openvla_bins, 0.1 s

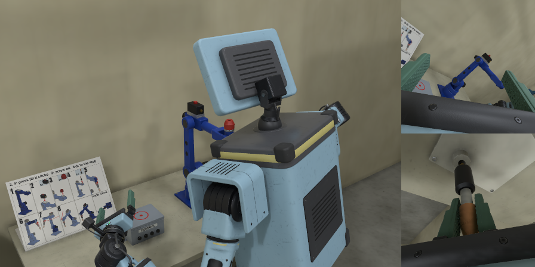R 355 225 2037, 3 66 75, -100 -3 7, 21. L -266 221 1311, -9 -56 82, 82 -51 -26, 110. Base. Camera 1133, -1 -92 -39

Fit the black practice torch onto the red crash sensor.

126 111 120 128 125 127 0 128 128 128 128 128 128 255 128 128 128
